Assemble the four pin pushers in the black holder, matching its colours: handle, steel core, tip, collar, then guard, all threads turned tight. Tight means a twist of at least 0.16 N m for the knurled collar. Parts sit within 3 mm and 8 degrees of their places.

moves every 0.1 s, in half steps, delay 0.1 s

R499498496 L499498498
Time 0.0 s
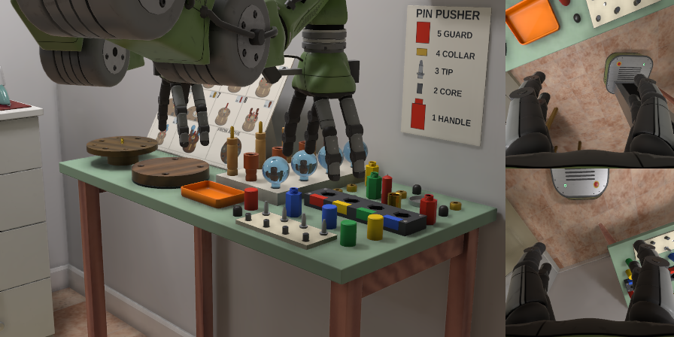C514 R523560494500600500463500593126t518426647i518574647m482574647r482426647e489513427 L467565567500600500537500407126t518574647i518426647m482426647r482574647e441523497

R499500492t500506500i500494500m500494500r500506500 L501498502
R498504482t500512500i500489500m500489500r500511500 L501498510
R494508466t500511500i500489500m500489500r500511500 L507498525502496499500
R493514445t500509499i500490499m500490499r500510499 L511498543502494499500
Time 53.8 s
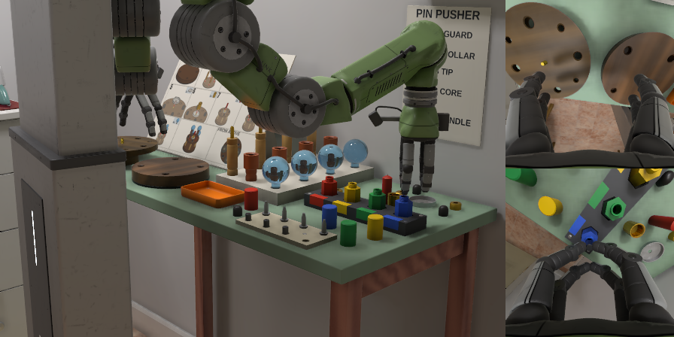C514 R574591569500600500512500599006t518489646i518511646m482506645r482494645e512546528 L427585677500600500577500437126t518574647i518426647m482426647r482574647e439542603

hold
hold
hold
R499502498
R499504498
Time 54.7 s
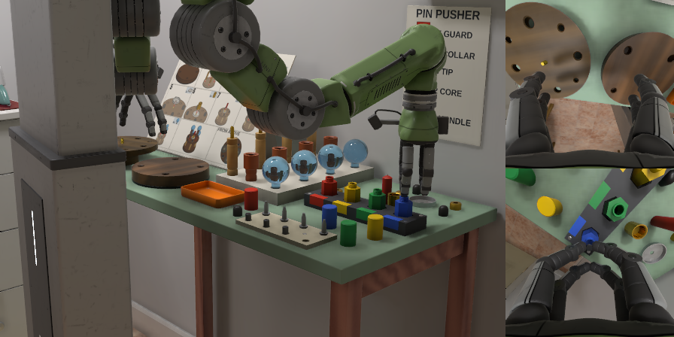C514 R574592569500600500512500599006t518489646i518511646m482506645r482494645e512547527 L427585677500600500577500437126t518574647i518426647m482426647r482574647e439542603

R497506499
R499506498
hold
R499500498
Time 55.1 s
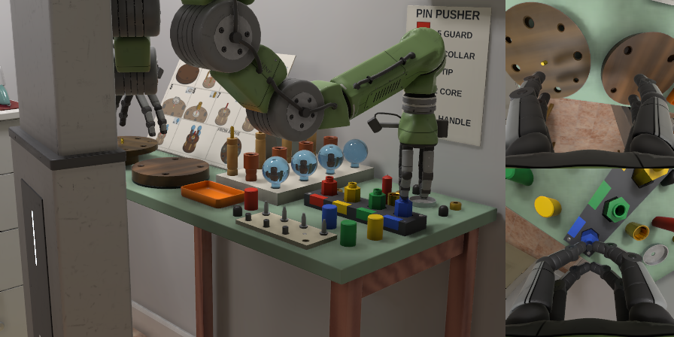C514 R574594569500600500512500599006t518489646i518511646m482506645r482494645e511548527 L427585677500600500577500437126t518574647i518426647m482426647r482574647e439542603

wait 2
R499500498500498500500t500504499i500493498m500495498r500505498
R499500498500496500500t500501500i500499500m500499500r500501500
Rt500499500i500501500m500501500r500499500
Rt500499500i500502500m500501500r500499500
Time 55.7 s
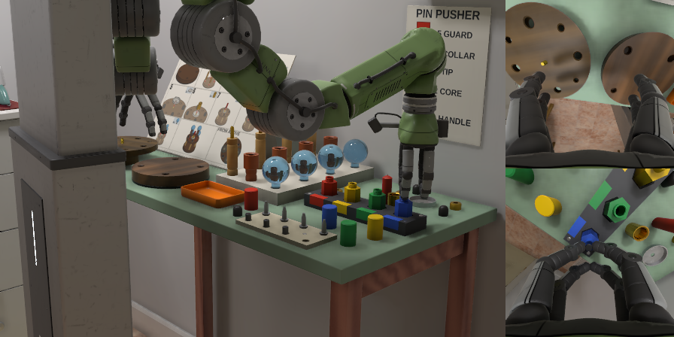C514 R574594569500600500510500599008t518487647i518511646m482507646r482493646e512547527 L427585677500600500577500437126t518574647i518426647m482426647r482574647e439542603

Rt500498499i500503500m500502499r500498499
R497496499t500498499i500504500m500503499r500497499
R495490498502502499500t500496499i500506500m500508500r500492500
R487486494502506499500t500498500i500504500m500508501r500492501
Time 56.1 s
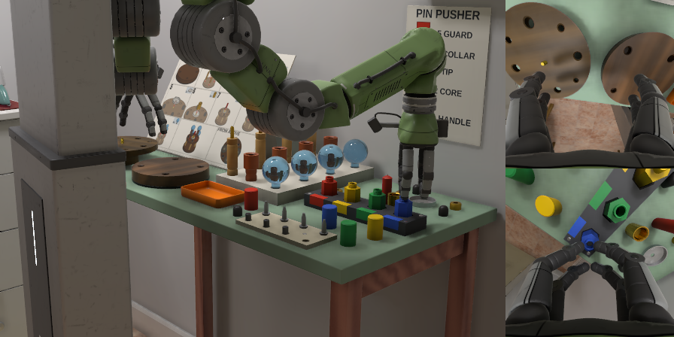C514 R574593569500600500511500599014t518485646i518514646m482509645r482491645e511547527 L427585677500600500577500437126t518574647i518426647m482426647r482574647e439542603

R464488487500508500500
R441490483500508500500m500503501r500497501
R419498475500508500500r500498501
R403506471500512500500
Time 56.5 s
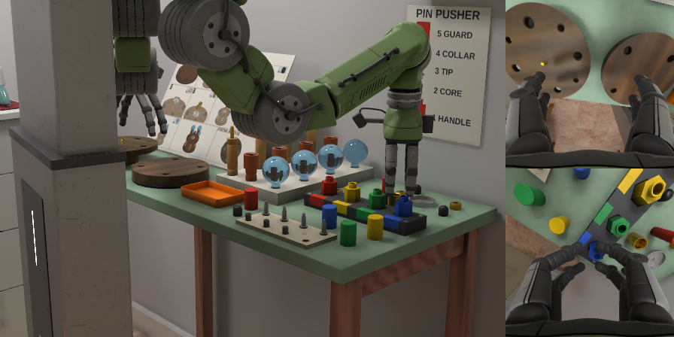C514 R564591567501600501516499599018t518483646i518517646m482516646r482484646e505548524 L427585677500600500578500437126t518574647i518426647m482426647r482574647e439542603

R396510469498514501500
R396510469499514503500
R394512469501516502500
R396514469501516502500
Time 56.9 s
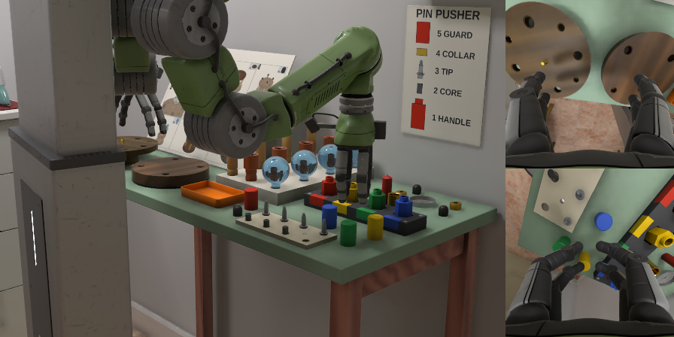C514 R542593560501600500526499596018t518483646i518517646m482517646r482483647e489551512 L427585677500600500577500437126t518574647i518426647m482426647r482574647e439542603

R400520469499514503500
R408528473499512503500
R434540481501508502500
R462548488501506502500
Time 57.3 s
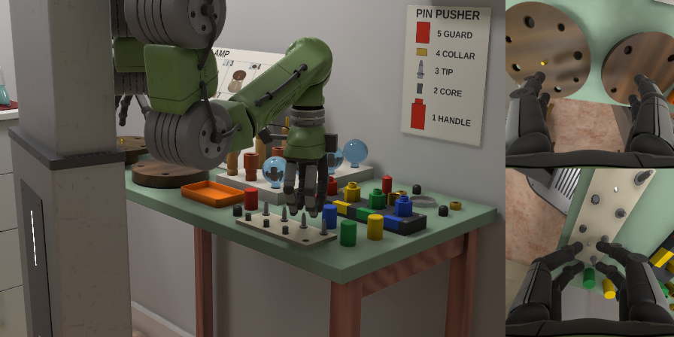C514 R520599554501600500536500593018t518483646i518517646m482517646r482483647e476551493 L427585677500600500577500437126t518574647i518426647m482426647r482574647e439542603

R483540495
R496528499
hold
R499504498
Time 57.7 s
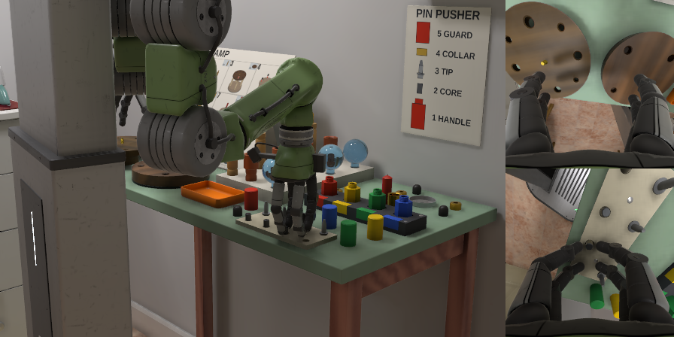C514 R518606553500600500538500593018t518483646i518517646m482517646r482483647e475552490 L427585677500600500577500437126t518574647i518426647m482426647r482574647e439542603

hold
hold
R500502500t500502500i500498500m500498500r500503500
R500504500t500504500i500496500m500495500r500505500
Rt500504500r500505500
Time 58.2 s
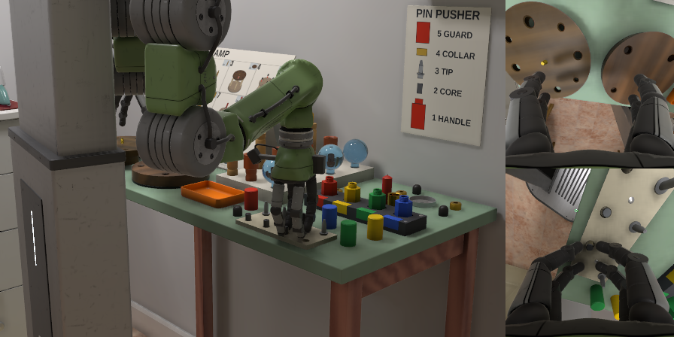C514 R517606553500600500538500593018t518484646i518517646m482516646r482484647e475552490 L427585677500600500577500437126t518574647i518426647m482426647r482574647e439542603

Rt500504500i500496500m500495500r500501500
Rt500504500i500496500m500495500
R500502500t500504500i500496500m500495500
Rt500499500i500501500m500495500
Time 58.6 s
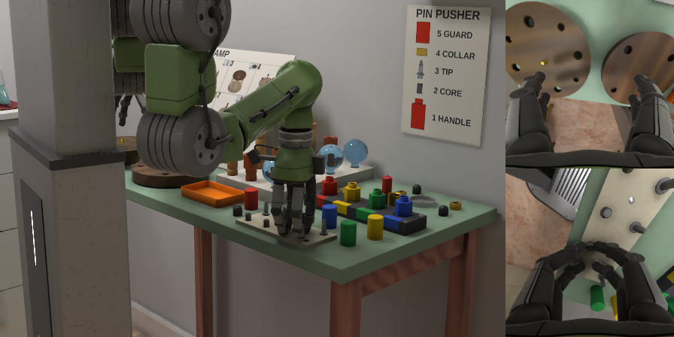C514 R517606553500600500538500593009t518488647i518513647m482510647r482485647e475552490 L427585676500600500577500437126t518574647i518426647m482426647r482574647e439542603

Rt500499500m500495500
Rt500504498i500494498m500496498r500506498
Rt500509497i500488496m500493496r500511496
R499500498t500511496i500485494m500490494r500514494e500514500
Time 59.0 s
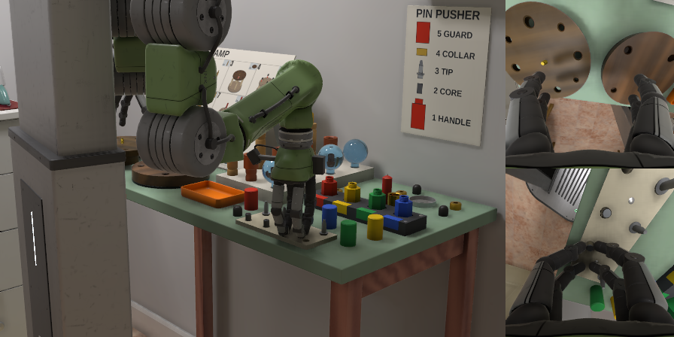C514 R517606553500600500538500593009t518488647i518513647m482505646r482486646e475552490 L427585677500600500577500437126t518574647i518426647m482426647r482574647e439542603

R499492498r500510496
R502482499
R511468507500496500500
R524458515500492500500
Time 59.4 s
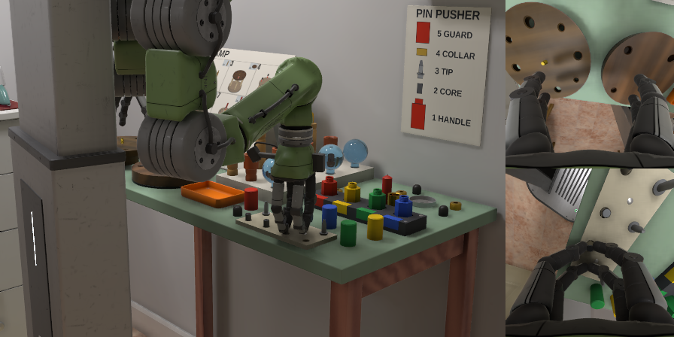C514 R517604553500600500538500593006t518490646i518512646m482503644r482491645e475554490 L427585677500600500578500437126t518574647i518426647m482426647r482574647e439543604

R546458528500488500500
R566462538500482500500
R578468547500478500500
R584474551499476498500
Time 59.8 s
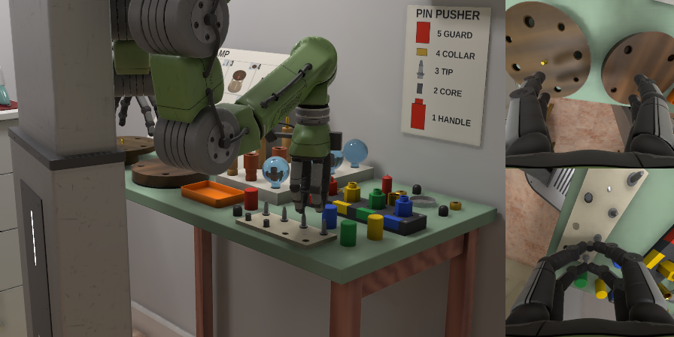C514 R527596559500600500529500596006t518490646i518512646m482503644r482491645e481554501 L427585677500600500578500437126t518574647i518426647m482426647r482574647e439543604

R586480552499474498500
R586482550500474500500
R583484549502476499500
R579486549501478497500
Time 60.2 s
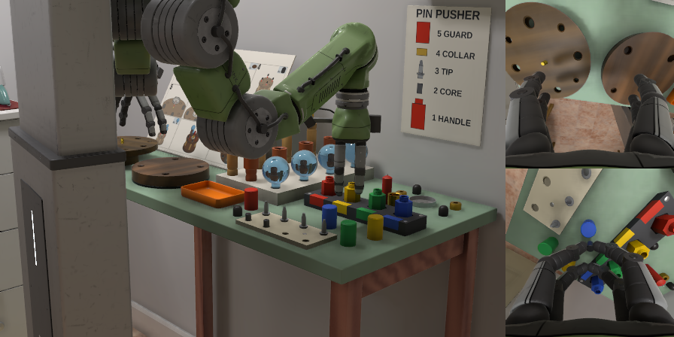C514 R546591571499600500510501599006t518490646i518512646m482503644r482491645e495552518 L427585677500600500577500437126t518574647i518426647m482426647r482574647e439543604

R568492542501482497500
R554498532502488499500
R534504520502492499500
R516508509
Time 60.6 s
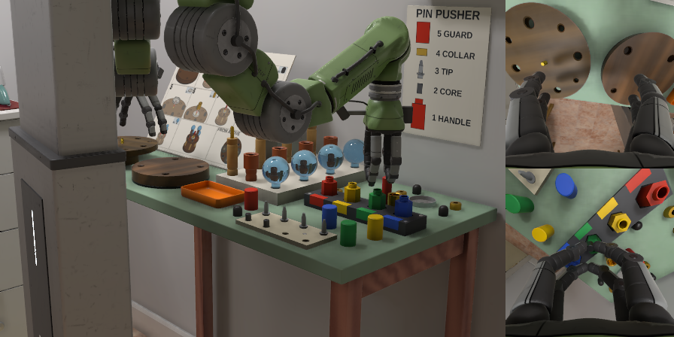C514 R561589580499600500497500600006t518490646i518512646m482503644r482491645e508549529 L427585677500600500577500437126t518574647i518426647m482426647r482574647e439543604

hold
R499502498
hold
hold
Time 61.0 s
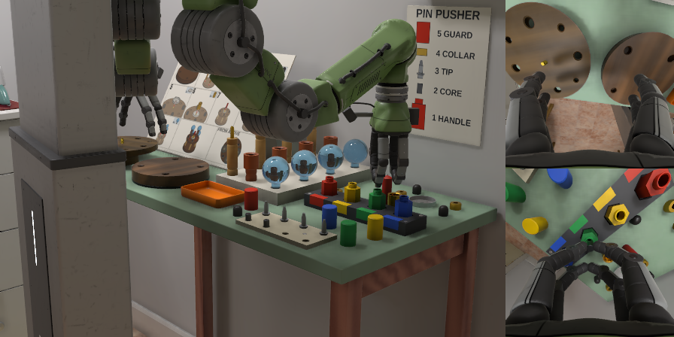C514 R563591582500600500495500600006t518490646i518512646m482503644r482491645e509549531 L427585677500600500577500437126t518574647i518426647m482426647r482574647e439543603

hold
R499500498
R499502496
R497504497
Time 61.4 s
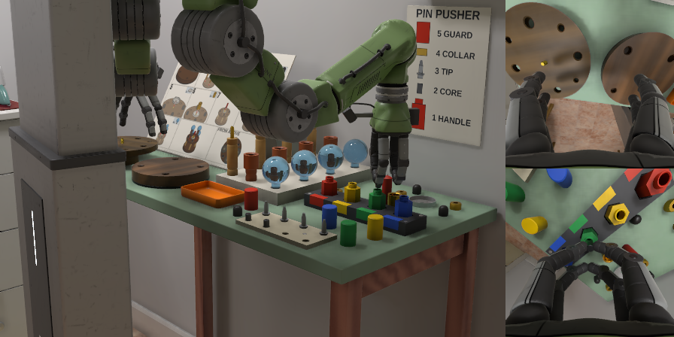C514 R563591582500600500495500600006t518490646i518512646m482503644r482491645e509549531 L427585677500600500577500437126t518574647i518426647m482426647r482574647e439543604

R497506497
R499508498
R501508497
R499506498
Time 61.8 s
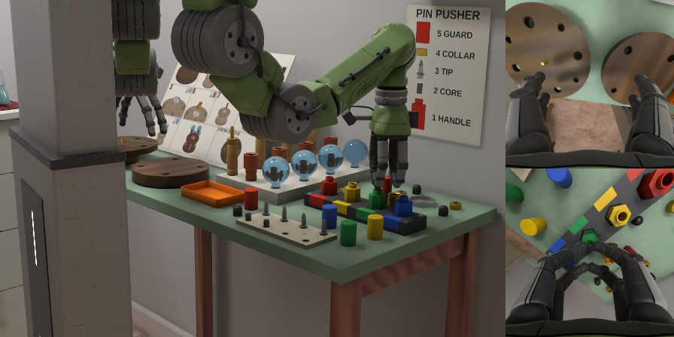C514 R563592582500600500495500600006t518490646i518512646m482503644r482491645e509550530 L427585677500600500578500437126t518574647i518426647m482426647r482574647e439543604

R497506499
hold
R499500498
hold
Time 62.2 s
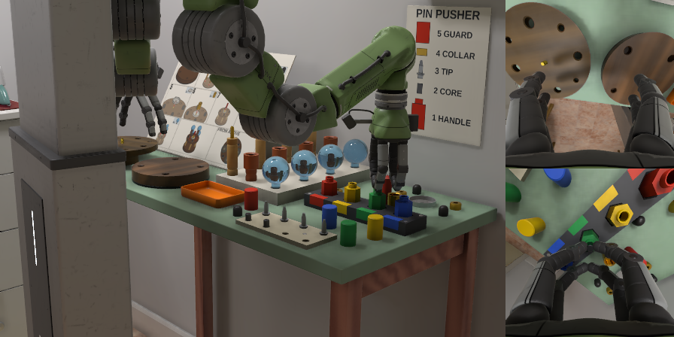C514 R563594582500600500495500600006t518490646i518512646m482503644r482491645e509550530 L427585677500600500577500437126t518574647i518426647m482426647r482574647e439543604

hold
R499500498500496500500t500505498i500493497m500496498r500504498
R499500498500494500500t499500500i500499500m500499500r500501500
Rt500499500i500501500m500501500r500499500
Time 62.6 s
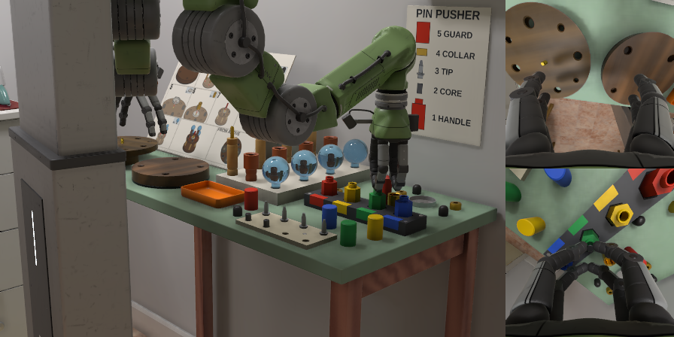C514 R563594582500600500494500600006t518490646i518512646m482503644r482491645e509550530 L427585677500600500578500437126t518574647i518426647m482426647r482574647e439543604

Rt500498500i500501500m500502500r500498500
R499498498t500498500i500502500m500502500r500498500
R499496498t500497500i500503500m500503500r500497500
R497490497499504498500t500494500i500504500m500509501r500495501
